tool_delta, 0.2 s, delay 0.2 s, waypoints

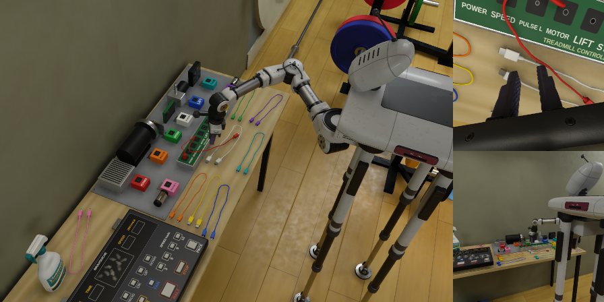R -4 1459 1354, -12 99 -1, -11 0 99, 23. Base. Camera 2415, 3 75 66, 100 -4 0

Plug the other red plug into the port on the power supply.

R466527506494445458500 B500501500
